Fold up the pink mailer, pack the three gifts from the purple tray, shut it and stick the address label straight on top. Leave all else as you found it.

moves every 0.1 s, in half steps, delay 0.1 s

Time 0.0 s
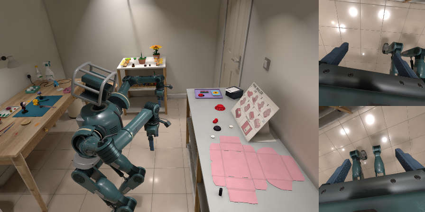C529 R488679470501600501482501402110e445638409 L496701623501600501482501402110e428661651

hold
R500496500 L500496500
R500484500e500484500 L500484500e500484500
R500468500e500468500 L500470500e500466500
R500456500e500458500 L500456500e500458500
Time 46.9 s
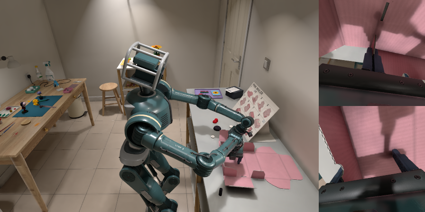C529 R598730478502598521599501485097e544666414 L600723509452588506485499401002e568663551

R500524497e500510506 L500502500500500500518
L500502500
hold
hold
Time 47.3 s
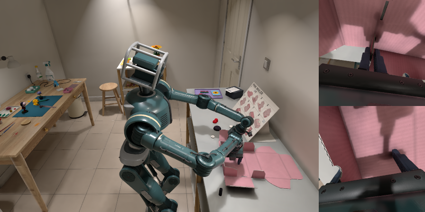C529 R598730479504598521599500485096e544666414 L599723509453588506486499401015e568663552

L503498500501500499510
L508474500498500484500
L516448498495500468500
R499522499500500508488 L518438498494506460540
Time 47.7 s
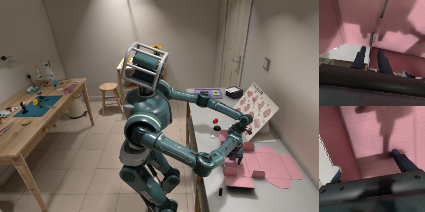C529 R598730479504598521599499485096e544666414 L600719509460592506485500401030e569662555

L523452497493524468540e503462545
L528468497493540476540e506470514
L531484497493552485540e504480499
L534496497494560489534
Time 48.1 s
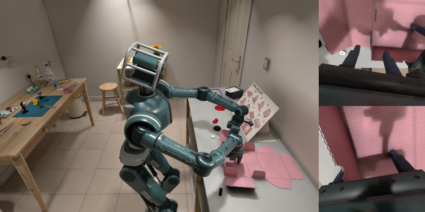C529 R599730479504598521599499485087e544666414 L605709508484598506465500406061e570655565

L534500497497562492500
L532500495497560492500
L532500495494560492500
L531502497494562492500
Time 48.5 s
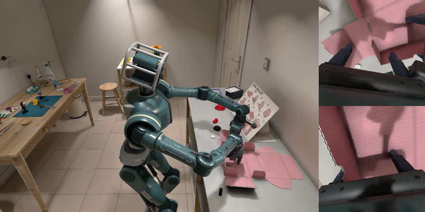C529 R599730479504598521599499485086e544666414 L612708508494600508427501431090e570653563

L534502497497562492500
L534500497497562492500
L534500497496562490500e500488508
L534500497496562490500
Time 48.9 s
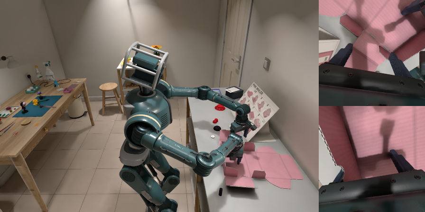C529 R599730479504598521599499485086e544666414 L618708507504600505404505471090e570653563

L535502495496560490500
L542508494496554493500
L561520492499534496500
L575530487499514499500
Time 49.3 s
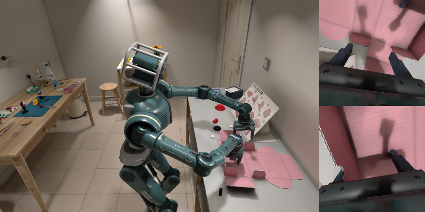C529 R599730479504598521599499485086e544666414 L627709506511599499401511512090e570652563

L556526488499504499500
L524512496
hold
L503502500
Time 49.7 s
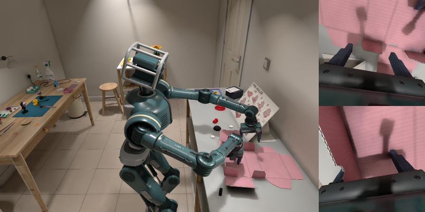C529 R599730479504598520599499485086e544666414 L635713505512599498402512515090e570653551

hold
hold
L504504499
L504506499
hold
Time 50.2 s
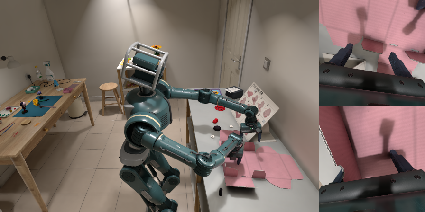C529 R599730479504598520599499485086e544666414 L636713505512599498402512515090e570653551

L503504500
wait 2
L506528500500500500490
L511554500500498497500
L513566501500498497500
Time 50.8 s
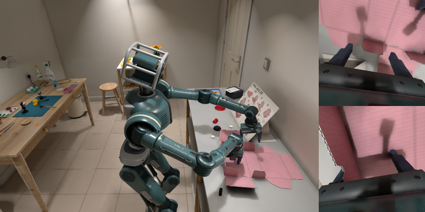C529 R599730479504598520599499485086e544666414 L636715505512599498402513515088e570654551

L511558500500500497500
L499534501
L487506502500500500496
L482490504499500496500
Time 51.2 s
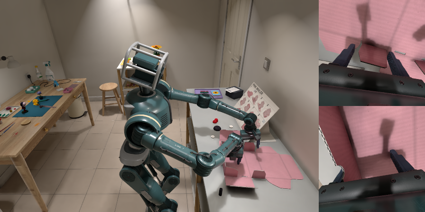C529 R599730479504598520599499485086e544666414 L637726505514599498402515514080e569660548

L483484503497500489500e506488565
L483484503497500477500
L477486503497500472500
L470490505496500473500
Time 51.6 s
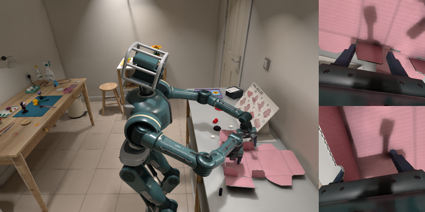C529 R599730479504598521599499485086e544666414 L634722506524597497404525514077e570658561

L466494503496500484500
L466496503500500508500
L468498505506500531500
L470498505507500541500
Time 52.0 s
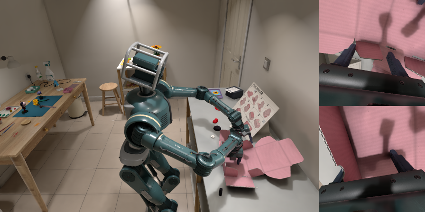C529 R599730479504598521599499485086e544666414 L628718506537593494408537513078e569657572

L472498503506500542500
L475498503507500544500
L475498503507502544500
L469500503506502540500
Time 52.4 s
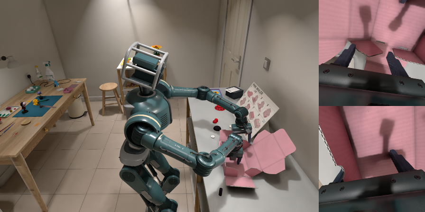C529 R599730479504598520599499485086e544666414 L624715507511599498402511513077e570655565

L465504505506500534503
L460512503
L459520505502500510505
L463526506500502500500e496508538
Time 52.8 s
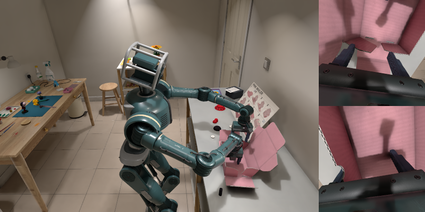C529 R599730479504598521599499485086e544666414 L617712508492600501401492513081e570654561

L472530506499502496500
L484526504500500494500
L496522501499500496493
L501518501500500500500
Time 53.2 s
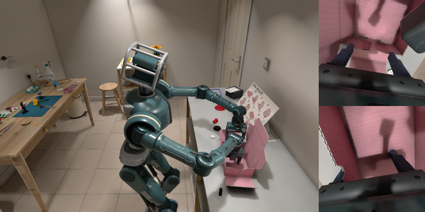C529 R599730479504598521599499485086e544666414 L612713508500600500401500514086e569654569

hold
hold
hold
hold
R494476497500498506510 L499516501501500504495
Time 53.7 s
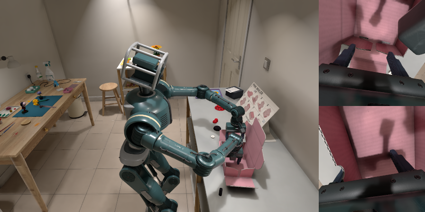C529 R599730479504598521599499485086e544666414 L612714508502600499401502514079e569654570

R493432496500496503500
R494396497500498500500 L499516501
R490394496501502501493e503448480
R490412476506514506500
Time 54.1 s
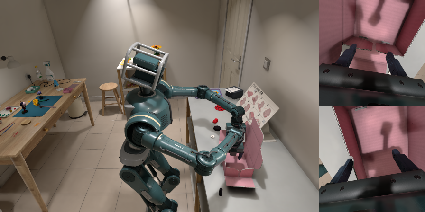C529 R598718478504598520599499487096e544661411 L612714508502600500401502514074e569654571

R491436452511530511500
R492464428517542517493
R496482415521550518500
R495490408523554517493
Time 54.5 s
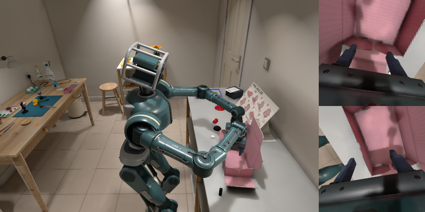C529 R595703469502596527595507468081e540655402 L612714508502600500401502514074e569654570

R495490408523556517500
R496494410521556518493e442500443
R501500411521554518500e440500450
R505510409523554517493e442506457
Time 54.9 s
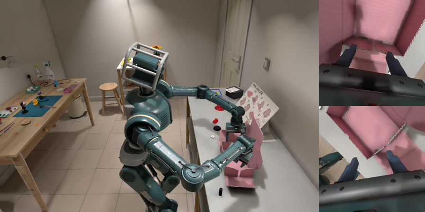C529 R594700449505590542572526436067e527657387 L612714508502600500401502514074e569654570

R509522411523554517500
R511528412521554518493
R512528414521554518500
R513528412523556517493
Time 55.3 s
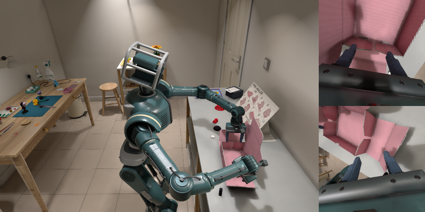C529 R595704429513583554537546419053e515659380 L612714508502600500401502514074e569654570

R512534419523552517500
R510554456517530511493
R507570501510510504500
R507546541504500499493e510518510
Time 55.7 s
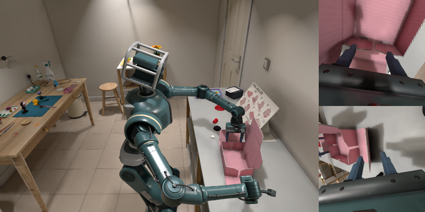C529 R597712414524576560503561421039e509663377 L612714508502600500401502514074e569654570

R509512559e511500506
R508502558500500500493e513502507
R506518545499500501500
R505540532
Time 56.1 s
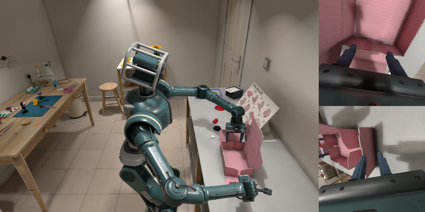C529 R599716423525574562503563423025e511665379 L612714508502600500401502514074e569654570

R503552525
R502536524499498501503
R503488523501498499517
R502476524507498499500
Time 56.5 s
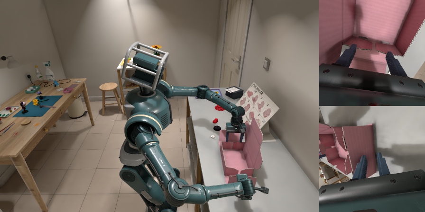C529 R599722429524574562503563423028e513668381 L612714508501600500401502513074e569654570

R502478527511498500509
R503478534511498500500
R506476542508498500497
R508476549501500499500
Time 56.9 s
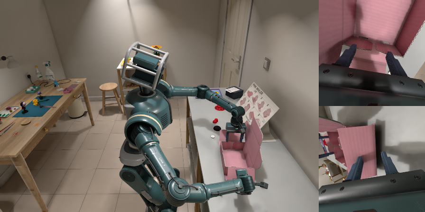C529 R599717435524570567505568427045e513668381 L612714508501600500401502514074e569654570

R509480554493502501497
R509484556480504503500e531474511
R510492555469506503500e543466517
R507510547460508506500e548468525
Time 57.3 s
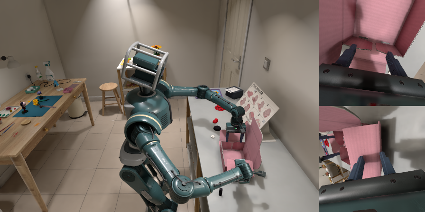C529 R601712446524574563504564423039e518665383 L612714508502600500401502514074e569654570

R507532535458508506500e551476533
R513552524456510499500
R520568514455512492500
R528564505459512479500
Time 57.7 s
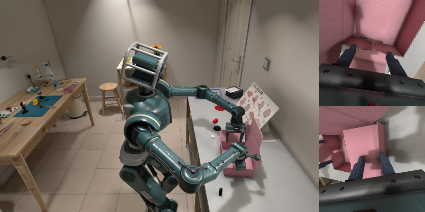C529 R602713454527589536497538408039e528658389 L612714508501600499401501514074e569654570

R528538497460514466500
R524532493461514462500
R523524491466516464493
R515516490476512476500
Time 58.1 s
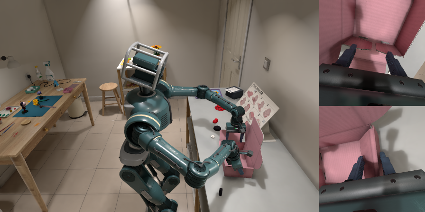C529 R608722455548588505493510401039e534660395 L612714508501600500401502514074e569654570

R508510491489506492493
R504508490496504499500
R500506489499502501493
R500504486
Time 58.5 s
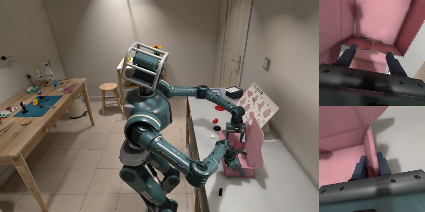C529 R610724454557581492487500401028e535662398 L612714508501600500401502513074e569654570

R500504486499500501493
R500504486
hold
R500506489494502503493
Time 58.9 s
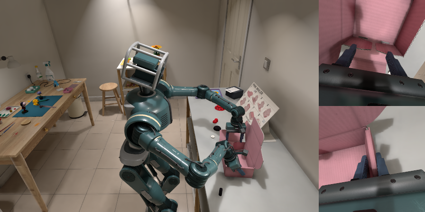C529 R610724453558581494487502401021e534662397 L612714508501600499401502514074e569654570

hold
hold
hold
R500506492497500503493
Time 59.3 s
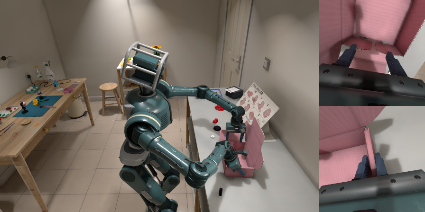C529 R609723452558581493487501401018e534662397 L612714508501600499401502514074e569654570

R500506492497500503490
R501504496500500503492
R500500503504500501495
R501498504508500500495
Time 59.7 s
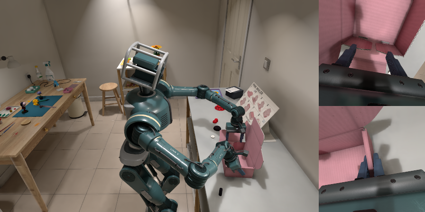C529 R609723451557582494487502401009e534662396 L612714508502600500401502514074e569654570

R500496503508498500495
R500496503508498500495
hold
hold
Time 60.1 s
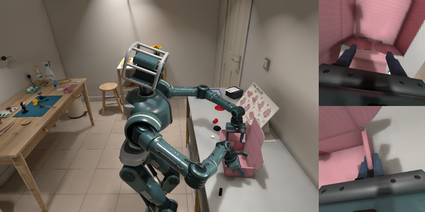C529 R609723451557582493486502401009e534662396 L612714508501600500401501514074e569654570

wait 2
R501504501504496501507
R501510501497496503500
R500520500496498501500e506498506
R500530500e504504507
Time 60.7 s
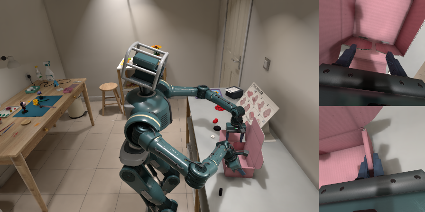C529 R610723451557582492487500401009e534662396 L612714508501600500401502513074e569654570

R500540500
R499546501500500503507
R499548501
R499540501
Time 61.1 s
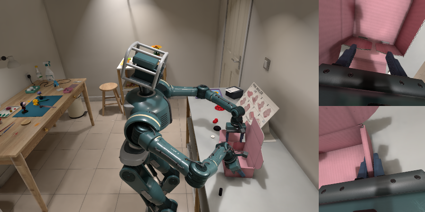C529 R610726451558581492487499401010e535663397 L612714508501600500401501514073e569654570

R499540501
hold
hold
hold
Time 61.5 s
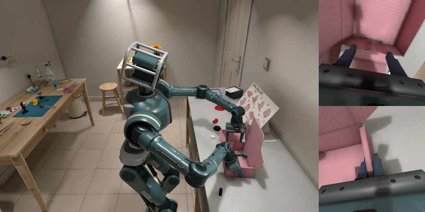C529 R610727451557582492487499401009e535663398 L612714508501600500401501514073e569654570

R500538500500500500510
R500538500500500500504
R500524500
R501496499
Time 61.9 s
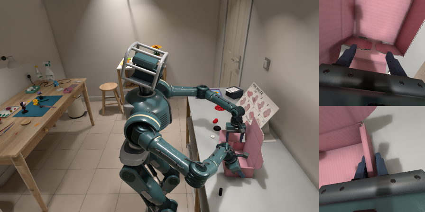C529 R609727452556583493487501401015e535663397 L612714508501600500401501514073e569654570

R501476499497500497504
R503478497
hold
hold
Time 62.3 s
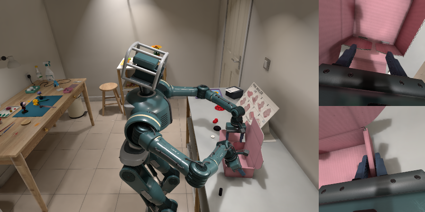C529 R610723452556582493487500401017e534662397 L612714508501600500401501514073e569654570

hold
hold
R500502500
hold
hold
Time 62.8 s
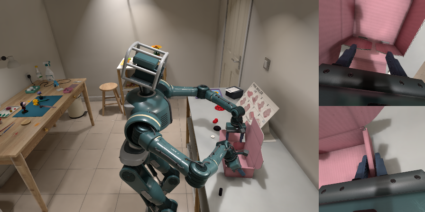C529 R609724451557582492487500401017e534662397 L612714508501600500401501514073e569654570

hold
hold
hold
R503504500
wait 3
R504502499500500500497 L500512492
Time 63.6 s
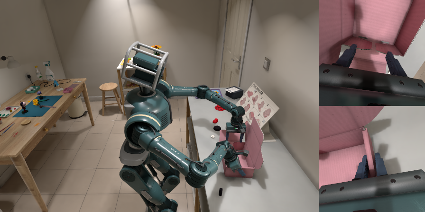C529 R610724451557582492487499401017e534662397 L612714508501600500401501514073e569654570

R506502497500498500500 L498502484
R504502499 L499468493499498504500
L499434510496490504460
L499440533489472509460
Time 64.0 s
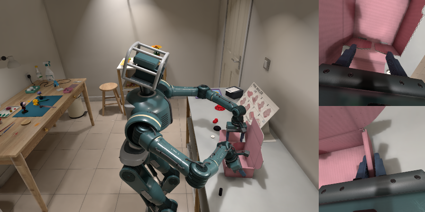C529 R610724451557582493488499401014e534662397 L612709507499600499401499512073e570653569

L498474545480456514460
L498494551478448517460
L496500552478446517460e475510574
L496500552478446517460
